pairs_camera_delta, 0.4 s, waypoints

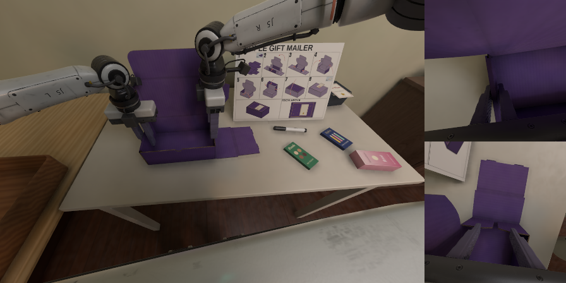R 1 -53 505, 0 61 79, 12 79 -61, 69. L -236 2 531, 0 62 78, 99 -8 7, 16. Base. Camera 1236, 0 -62 -78

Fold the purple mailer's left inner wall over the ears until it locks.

R: position x=+3 y=+13 z=+10 rotation rx=-0.5 ry=+0.4 rz=-0.3 grip=-3 | L: position x=-3 y=-7 z=+11 rotation rx=+12.2 ry=-5.4 rz=+3.6 grip=+4 | base forward=+0 left=+0 turn_left=+0.0
